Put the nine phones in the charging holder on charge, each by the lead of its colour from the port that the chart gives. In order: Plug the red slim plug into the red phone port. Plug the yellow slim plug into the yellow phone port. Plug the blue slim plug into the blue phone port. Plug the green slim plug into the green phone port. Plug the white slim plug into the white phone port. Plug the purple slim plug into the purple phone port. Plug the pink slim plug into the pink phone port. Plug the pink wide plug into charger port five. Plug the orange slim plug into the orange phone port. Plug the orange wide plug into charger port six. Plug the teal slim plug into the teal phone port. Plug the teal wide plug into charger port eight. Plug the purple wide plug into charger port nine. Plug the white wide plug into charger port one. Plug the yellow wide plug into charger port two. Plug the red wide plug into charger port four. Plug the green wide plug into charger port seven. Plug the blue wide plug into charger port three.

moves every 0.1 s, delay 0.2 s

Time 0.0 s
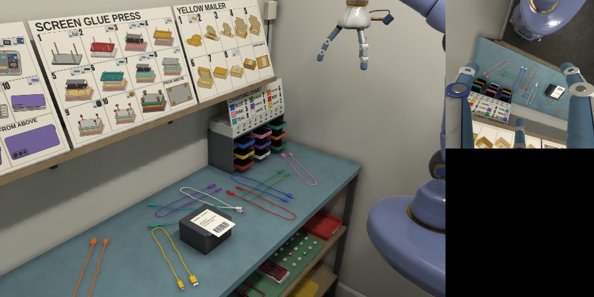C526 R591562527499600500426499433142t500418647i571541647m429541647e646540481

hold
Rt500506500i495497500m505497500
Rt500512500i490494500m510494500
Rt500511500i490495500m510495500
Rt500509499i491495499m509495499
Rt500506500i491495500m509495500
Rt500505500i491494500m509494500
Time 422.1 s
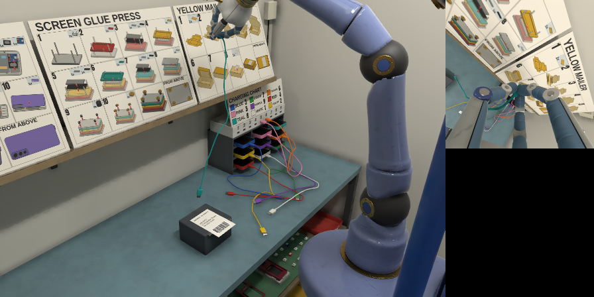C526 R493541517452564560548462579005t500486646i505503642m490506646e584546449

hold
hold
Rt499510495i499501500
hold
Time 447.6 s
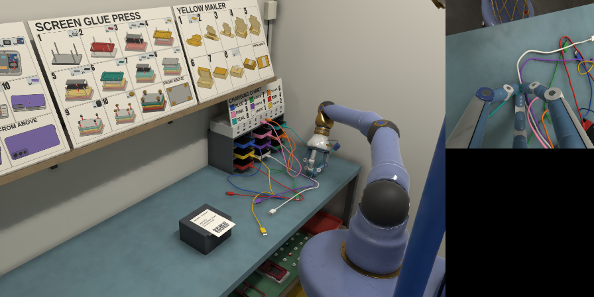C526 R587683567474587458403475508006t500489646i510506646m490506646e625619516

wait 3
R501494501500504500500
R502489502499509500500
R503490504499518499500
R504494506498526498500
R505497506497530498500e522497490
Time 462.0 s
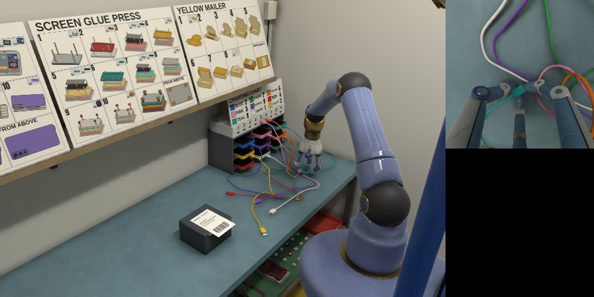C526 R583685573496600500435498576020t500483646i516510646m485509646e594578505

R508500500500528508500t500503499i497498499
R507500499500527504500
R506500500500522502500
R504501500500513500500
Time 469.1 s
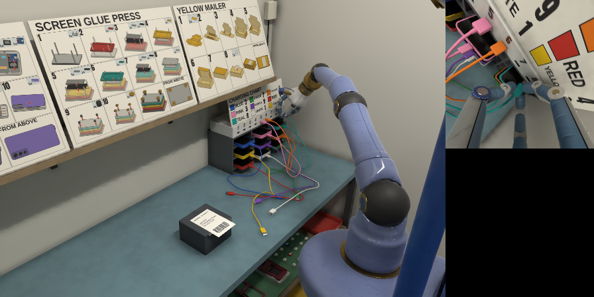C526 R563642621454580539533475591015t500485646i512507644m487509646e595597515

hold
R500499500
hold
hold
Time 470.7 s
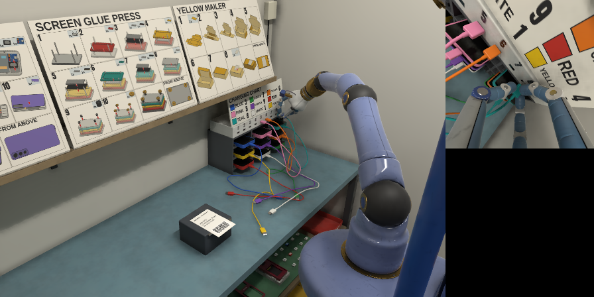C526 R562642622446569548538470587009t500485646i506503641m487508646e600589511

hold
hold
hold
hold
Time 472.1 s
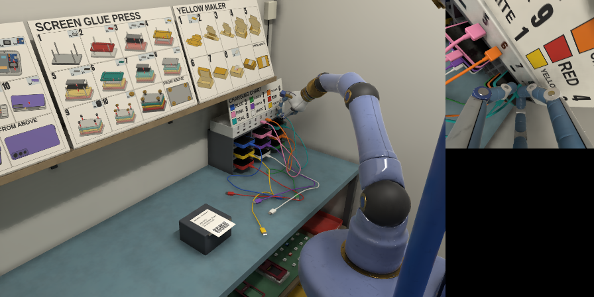C526 R562642622445567550539469586007t500486645i504502640m488509646e601587510

hold
Ri501499500
Ri500501500
hold
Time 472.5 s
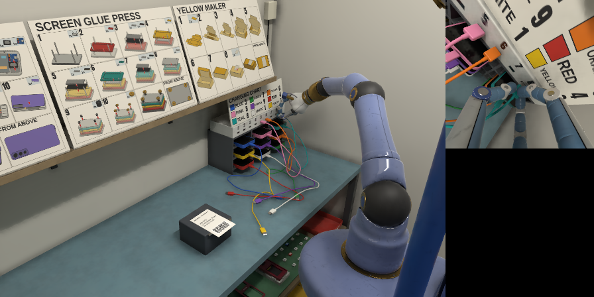C526 R561642622442563552541467585007t500486646i503501639m487509646e604586509

hold
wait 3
R498500501
R499500499
R501500498
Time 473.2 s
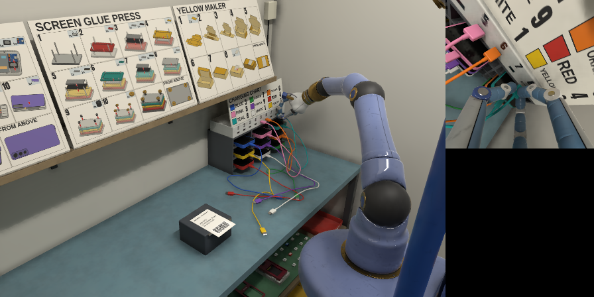C526 R561642622442563552541467585007t500486645i503503640m488509646e604586509

R502500498
Rt500507497i501500501m509490495
Rt500505498i503501502m506491496
R500499499
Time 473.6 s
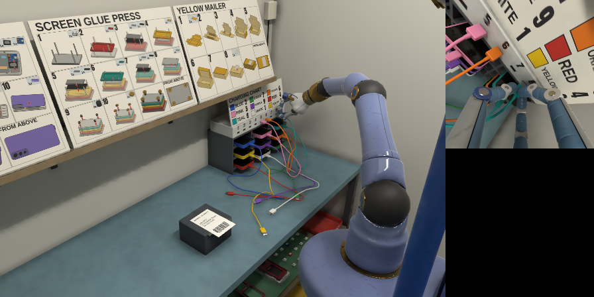C526 R562642621442562553541466585007t500486645i504503640m489511646e605585509

Rt500505497i505502502m503492497
Rt500504498i505503502m501493498
hold
Rm503493498
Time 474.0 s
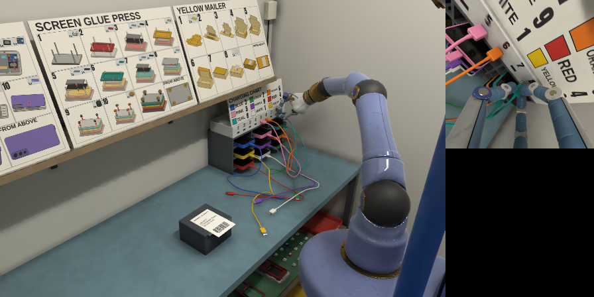C526 R562642621442562552541466585011t500485646i509505642m488510646e605584508

R500500500
Rm504494497
hold
hold
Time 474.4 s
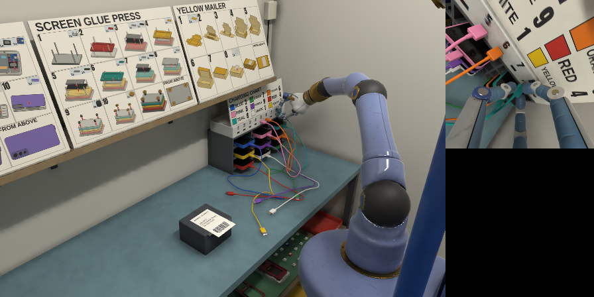C526 R562642621442562552541466585013t500485646i511506643m487510646e605584508

R500498500496500496500
R500497501492499492500
R499497502491499490500i499499500m505494497
R500497502492499491500t500506497i498498499m507493496
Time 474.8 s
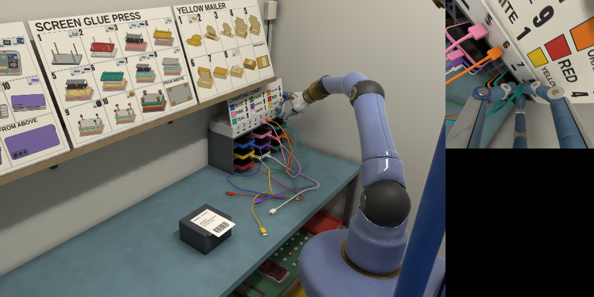C526 R562642621446570547537470588013t500485646i511506643m487510646e601586510

R499498501495500494500t500507497i496498499m508492496
R499501501t500508497i495498498m510491495
R499501502t500504498i501501500m504494497
R499501503i503502501
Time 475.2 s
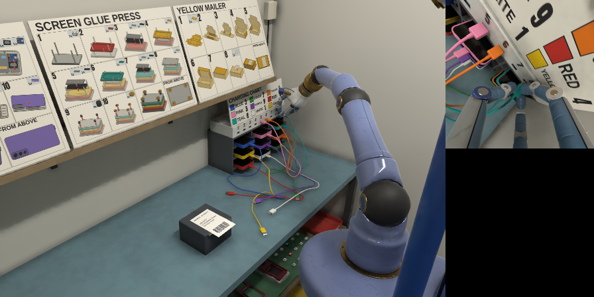C526 R562642621452577542535473590010t500486646i507504642m488510646e596593513

R499501502i504502502m502493498
R499501501
Rm503494498
hold
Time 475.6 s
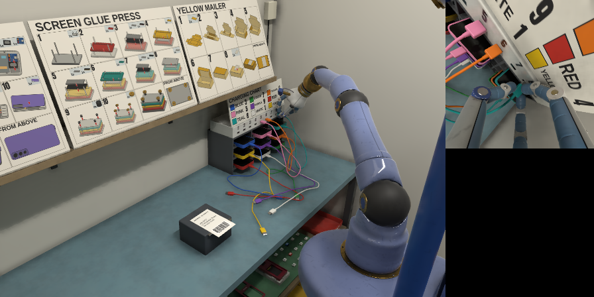C526 R562642622452577542535473590013t500485646i510506644m487509646e596594514

Rt500506498i499499500m506494497
R499500500t500507497i497498498m508493495
hold
Rt500505498i499500500m506494497
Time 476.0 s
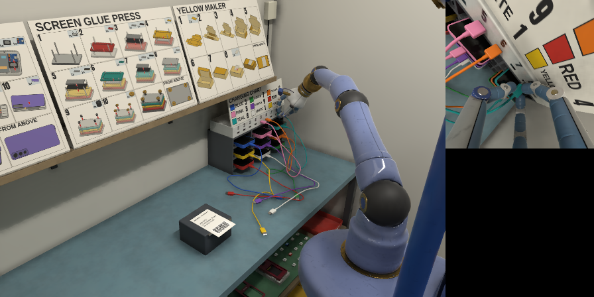C526 R561642622452577542535473590012t500485646i510505643m487509646e596594514

Rt500507497i499500500m507493496
Rt501508496i498499499m508492495
Rt501509496i497498498m510491494
Rt501510495i496497497m511490493
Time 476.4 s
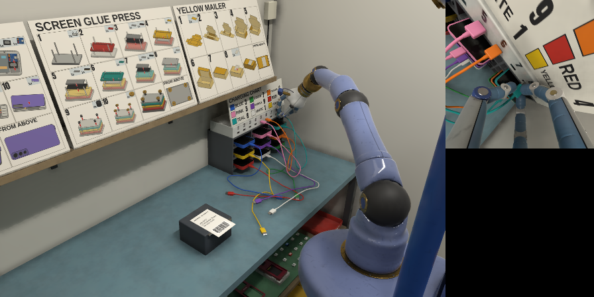C526 R561642622452577542535473590010t500485646i507504642m488509646e596594514

Rm512490493
hold
R500500499i498499499m512489492
R501500498
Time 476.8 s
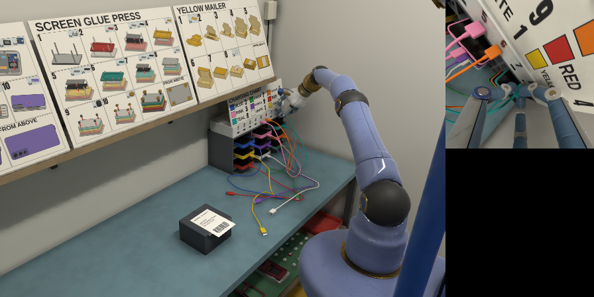C526 R561642622452577542535473590008t500486645i506503640m488510646e596594514

R500500498t500508496i501501501m509490494
R499500498t500506497i503502502m506491495
R498500499
R498500500
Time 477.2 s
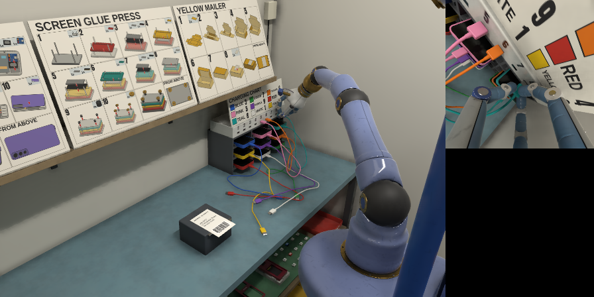C526 R561642621452577542535473590009t500485646i507504641m488510646e596592513

R499500501i499500500m506490496
R499500501t500504498i503502501m502493498
hold
Ri502501501m503493497
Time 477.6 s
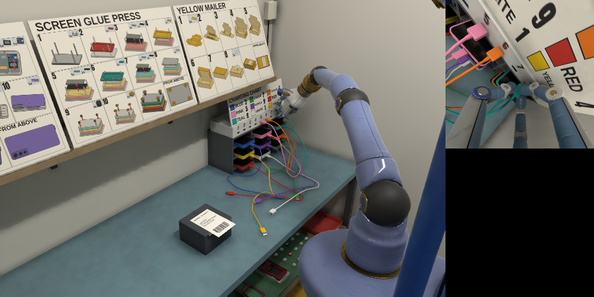C526 R561642621452577542535473590011t500485646i508505642m488509646e596593514

Rt501507498i499499500m505493497
Rt501508497i497498499m507492496
Rt501509496i496497498m510491495
Rt501510495i495497497m511490493
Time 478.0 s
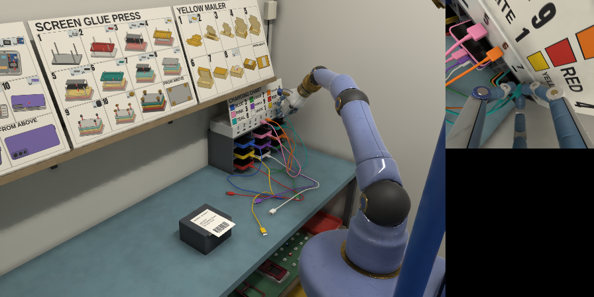C526 R561642621452577542535473590011t500485646i508505642m487509646e596593514

Rt501511495m512489493
hold
Ri498499499m511489492
hold
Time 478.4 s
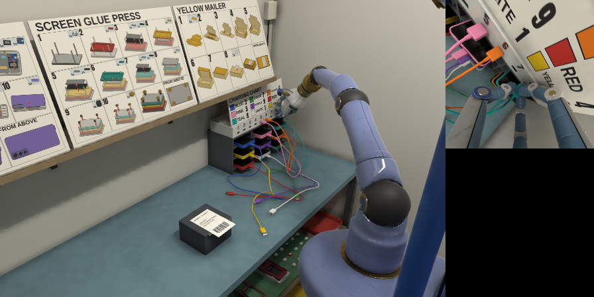C526 R561642621452577542535473590008t500486646i505503641m488509646e596593514

hold
hold
R500499500
hold
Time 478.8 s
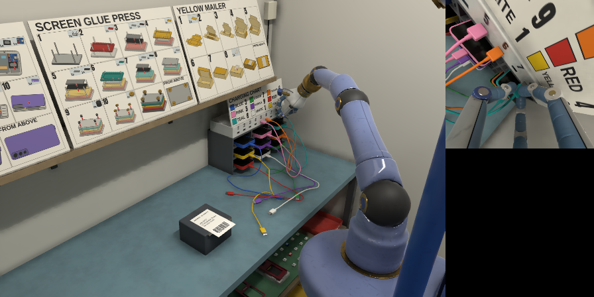C526 R561642621452577542535473590008t500486646i505503641m488509646e596593514

Rt501508496i501500501m508489494
R499500501t501507497i504502502m506490496
R498500502
R497500502501500501500i500501500m506489495
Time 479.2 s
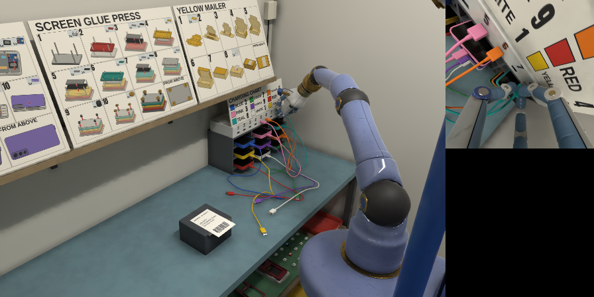C526 R561642622452577542535473590009t500485646i506503641m488510646e596593514

R497501501502500502500t501509496i497499499m509489494
Rt501510495i495498498m511489493
Rt501511495i496497498m512489492
hold
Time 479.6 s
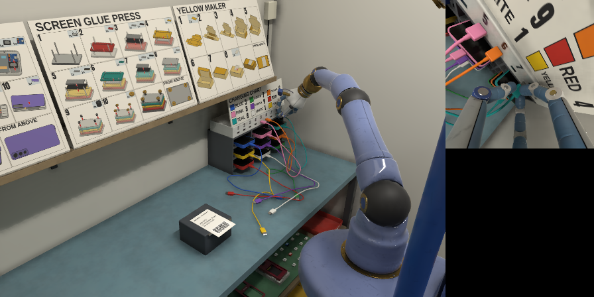C526 R561642622450575543535472589009t500485646i505504641m487509646e596592513

Ri499499499
hold
hold
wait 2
R499500500
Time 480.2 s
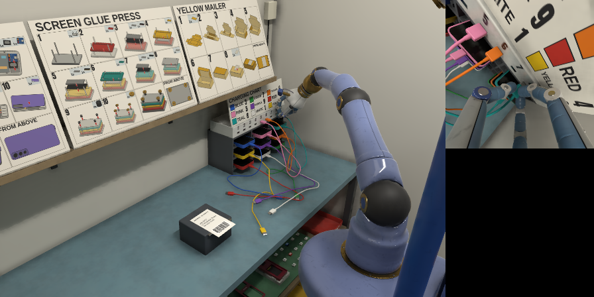C526 R561642622450575543535472589008t500485646i504503640m487509646e596592513

R501500499
R501500498
R502499498
Rt500507497i503501502m506490495
hold
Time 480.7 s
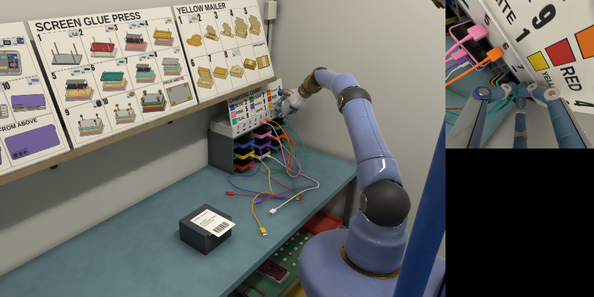C526 R561642621450575543535472589007t500486646i505503640m488510646e597590512

hold
Ri501500500
Rt501504498i504503502m503492498
hold
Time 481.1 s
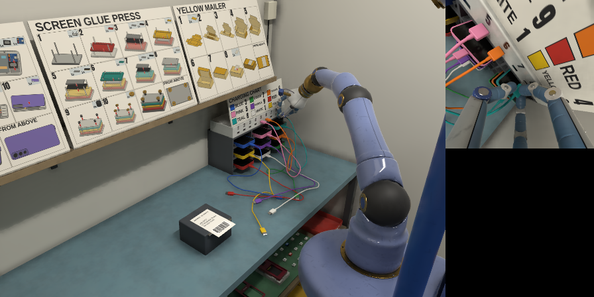C526 R561642621450575543536472589010t500485646i507504642m488509646e597590512

hold
Rm504493497
hold
hold
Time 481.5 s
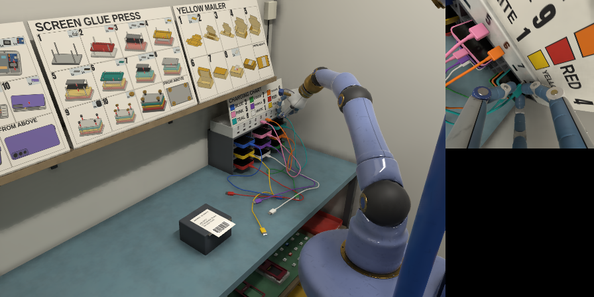C526 R561642621450575543536472589013t500485646i510506644m486508647e597590512

R500500501m505494496
hold
R499500501
R499499502
R499500502500500501500
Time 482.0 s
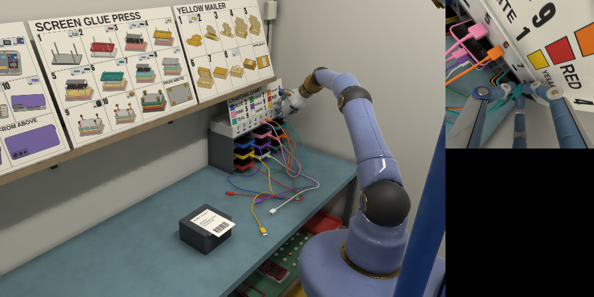C526 R561642621450575543536472589014t500485646i511506644m486509646e597591513

R499501501501500501500
R498500501502500502500
R497500501502500502500m505495497
Ri499499500m507495497
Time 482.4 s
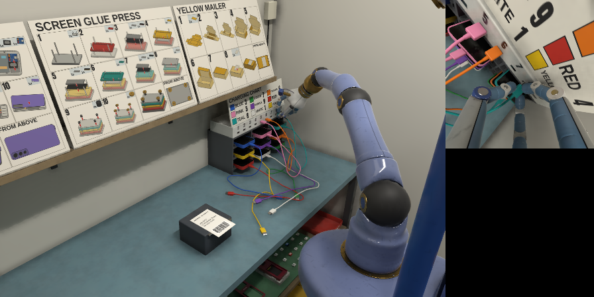C526 R561642622450574544536472589014t500485646i511506644m486508646e597591513

Rt500507497i498498499m508494496
Ri496498498m510494495
Rt500509496i496497497m512493494
Rt500510495i495497496m513491492
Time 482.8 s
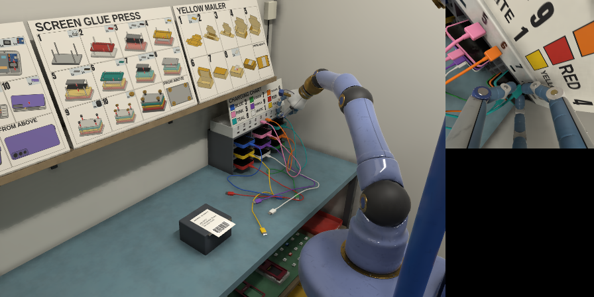C526 R561642622449573545536471589012t500485646i509505643m486509646e598591512

Rt500510495i496498497m513490492
hold
Ri498499499
hold
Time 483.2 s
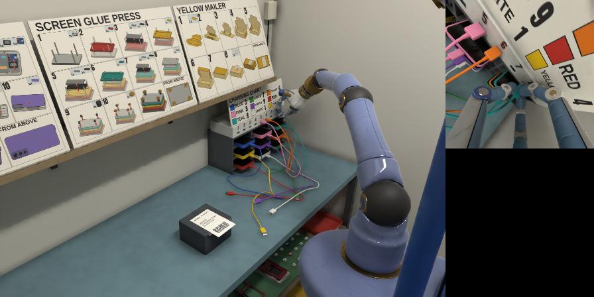C526 R561642622449573545536471589008t500486645i506503640m487510646e598591512

Ri499500500m513489492
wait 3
R498500500
R497500499
hold
hold
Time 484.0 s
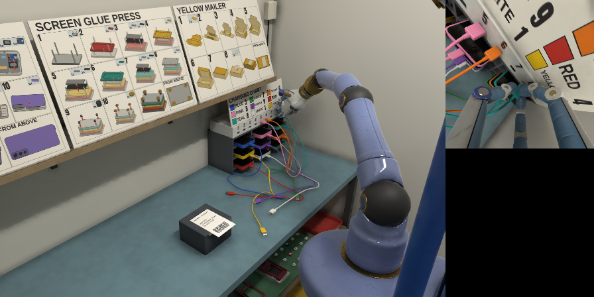C526 R561642622449573545536471589008t500486645i506503641m488510646e598590512

R497501500
R496501500
Ri498498499m512488492
hold
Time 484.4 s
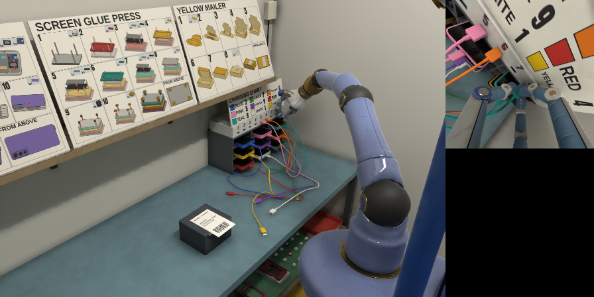C526 R561642622449573545536471589008t500486645i505503640m488510646e597590512

hold
R497500500500500501500
hold
hold
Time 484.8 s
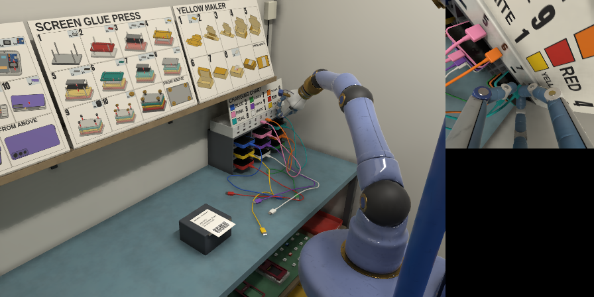C526 R560642622448573545537471588008t500486645i505503640m488510646e598590512

R497500501503500503500t500515492i493495495m518485487
R497501501506500506500t500517491i491494494m520484486
R497501500509500510500m521484485
R496502499511500512500i493496495
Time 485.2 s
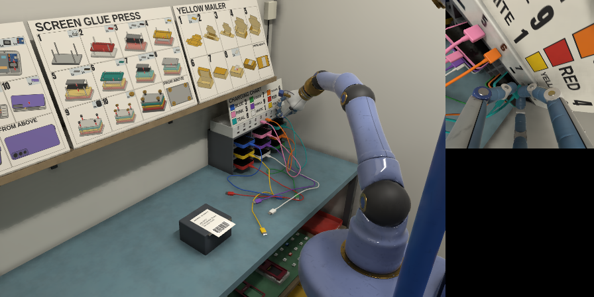C526 R560642622446568549538469587006t500486645i503502639m488509645e600588511

R496502499512500512500i494497496m521483485
R495501500511500512500t500517490
R495500501508500509500
R494499502505500505500
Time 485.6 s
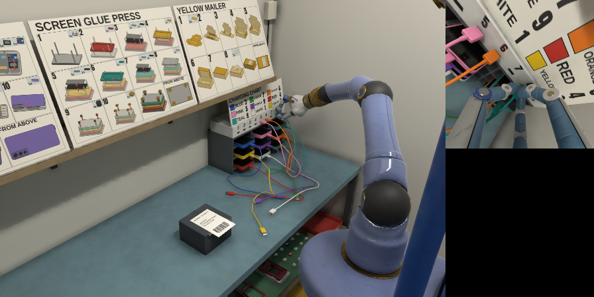C526 R560643622436549559545462581005t500487645i502501639m487509645e613586508

R492500503503500503500
R491500503
R491500503i496498498m520482485
R491500503
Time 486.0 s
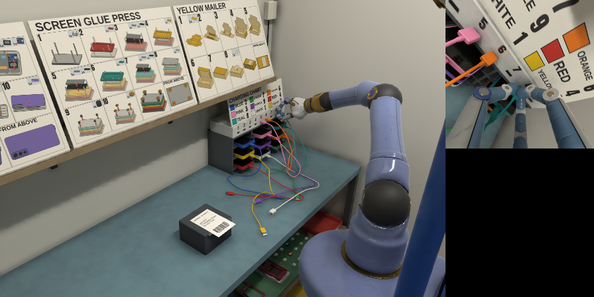C526 R560642623435544562548460578004t500487645i501501638m488510645e616588508

R492500503
hold
hold
hold
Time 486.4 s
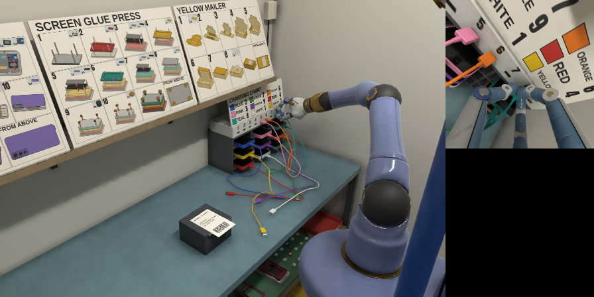C526 R560642623435544562548460578004t500487645i501501638m487510645e616588508

hold
hold
Rt499516491i497498498m520481484
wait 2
R497500500t499511495i503502503m514483490
R502500498t499507497i508505506m510486493
R504499496499499500500t499505498i511507506m507488495
R505499494t500503499i506503503m506492497
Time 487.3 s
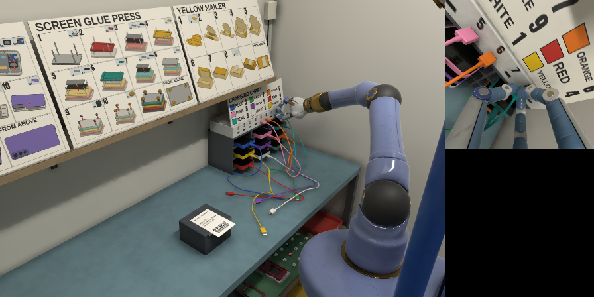C526 R560642623435544562548460578006t500487645i502502640m487510646e617588508

R508499492499500499500t500502499i504501501m504493497
R510499490t500501499m503495498
R510499491499500499500t500501499i500501500m501498499
R508499493499499499500t500498500i500501500m497503501
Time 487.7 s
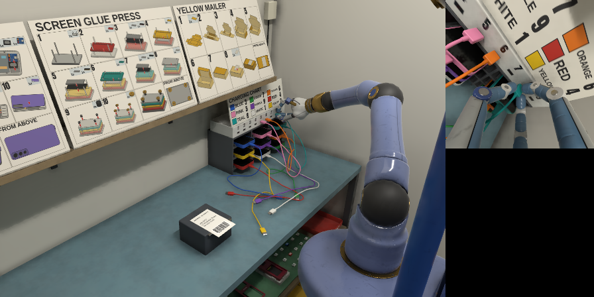C526 R562642621435545561547461579012t500486646i511506644m487509646e618585506

R505500495499499499500t500491501i507504501m491506501
R504500496499500499500t500489501i510505502m490505501
hold
hold
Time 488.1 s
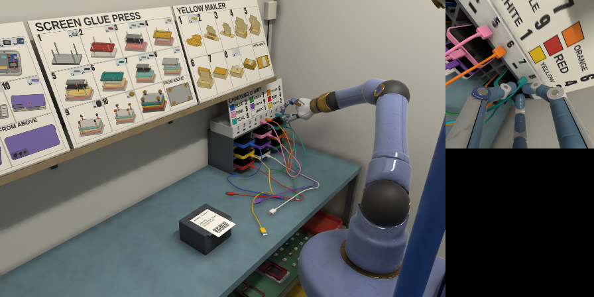C526 R566642618435546560546461580021t500481646i514509645m484510646e620583504

Ri503502501
hold
hold
hold
hold
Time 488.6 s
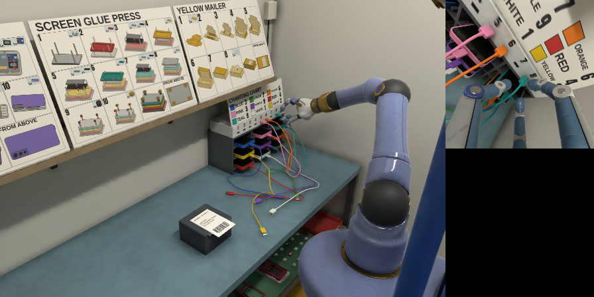C526 R566642617435547560546461580034t500475646i522513646m478513646e620583504

hold
R498500503499498499500
R497499506498497497500
R496500507498497496500
R496500506498497497500
hold
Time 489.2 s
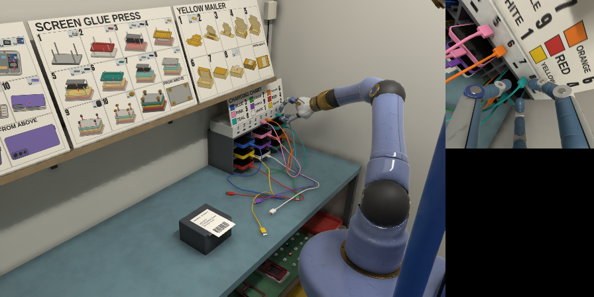C526 R564642619435550557542461582034t500475646i522513646m478513646e616585506

hold
R500499500500500500500
Rt500505500i495497500m504497500
Rt500510500i491494500m509494500
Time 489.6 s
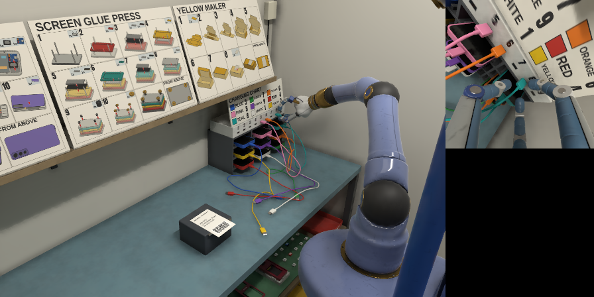C526 R564642620435552555540462583034t500475646i522513646m478513646e614586508

Rt500511500i490494500m510494500
Rt500501500i497498499m502499499
Rt500505498i493496497m507496497
Rt500504500i497498500m504498500
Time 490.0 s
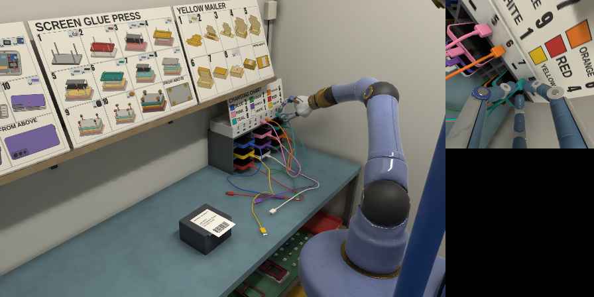C526 R564642620435552555540462583015t500485646i513507647m486507646e614586508

Rt500503499i497498499m503498499
Rt500505498i494496497m506497497
Rt500499500i501501500m499501500
Rt500502499i497499499m503499499
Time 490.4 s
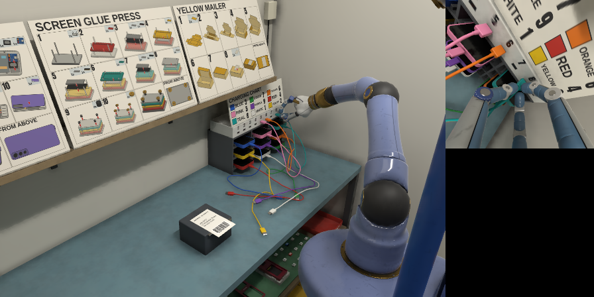C526 R564642620435552555540462583005t500488645i509505645m491505644e614586508

Rt500505498i494497497m506497497
Rt500507497i491495495m509495495
Rt500505498i494497497m506496497
Rt500501500i499499499m502499499
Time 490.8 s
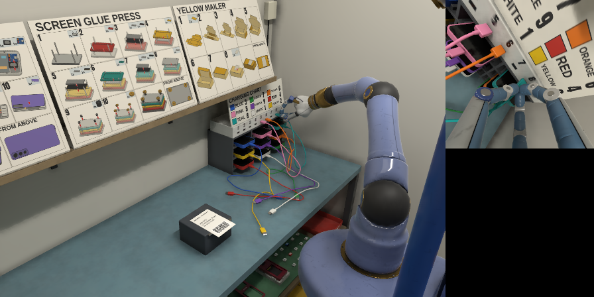C526 R564642620435552555540462583000t500491644i506503644m493504644e614586508

hold
R499499502t500498501i502501501m498501501
R498499503t500502499i497499499m503498499
R497500503
R496501503
R495501503
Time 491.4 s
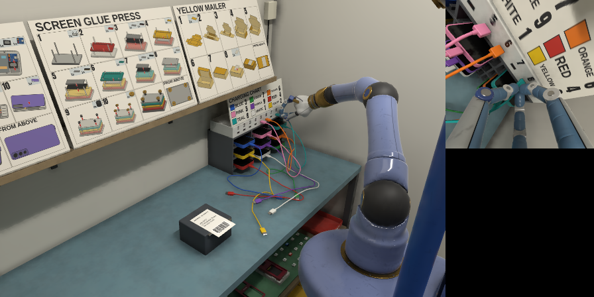C526 R564642621435552555540462583002t500490645i506503644m492504645e613586508

R494501503
R494501503
R494501504
hold
